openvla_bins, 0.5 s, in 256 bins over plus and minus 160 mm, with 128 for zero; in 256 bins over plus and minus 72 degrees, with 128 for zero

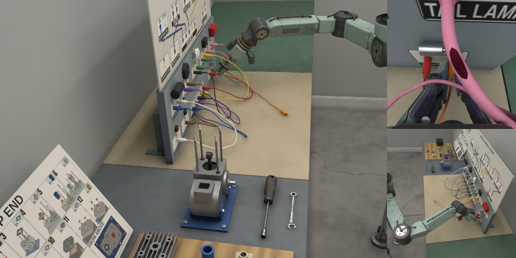R 110 -255 1869, -61 59 53, 21 -52 83, 11. Base. Camera 812, -8 -85 -52

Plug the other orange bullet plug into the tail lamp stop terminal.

130 127 127 128 128 128 46 128 128 128
